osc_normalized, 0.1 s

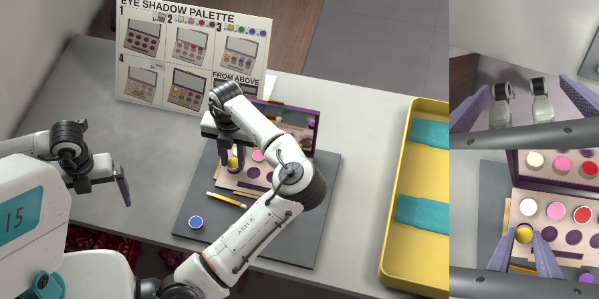R 478 -394 55, 0 0 -100, -43 -90 0, 32. L 367 -66 137, 0 0 -100, 0 -100 0, 128. Base. Camera -409 -333 1404, 57 -3 -82, -14 -99 -7

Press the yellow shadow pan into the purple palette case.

[-0.004, -0.002, -0.019, 0.001, -0.001, 0.004, 0.64, 0.000, 0.000, 0.000, 0.000, 0.000, 0.000, -1.00, 0.000, 0.000, 0.000]
